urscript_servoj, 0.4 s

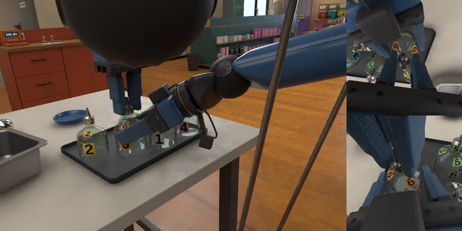R joints -48 -2 77 35 -17 -39, 395 188 74, 45 75 -48, 86 -52 0, 64. L joints -6 -7 112 -1 -103 33, 396 190 126, 3 2 -100, -47 88 0, 28. Torso joints 802. Base. Camera -109 255 282, 90 -28 -34, -32 -95 -5
servoj([-0.8361, -0.0406, 1.3441, 0.6037, -0.2959, -0.6769]) # right
rq_move(81) # right
servoj([-0.0963, -0.1199, 1.9575, -0.0230, -1.8046, 0.5811]) # left
rq_move(179) # left
set_torso([0.802])
set_base([0.000, 0.000, 0.0000])

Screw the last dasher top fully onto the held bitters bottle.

servoj([-0.8361, -0.0414, 1.3454, 0.6049, -0.2956, -0.6779]) # right
rq_move(108) # right
servoj([-0.0860, -0.0966, 1.9328, -0.0092, -1.8396, 1.5342]) # left
set_base([0.000, 0.000, -0.0003])
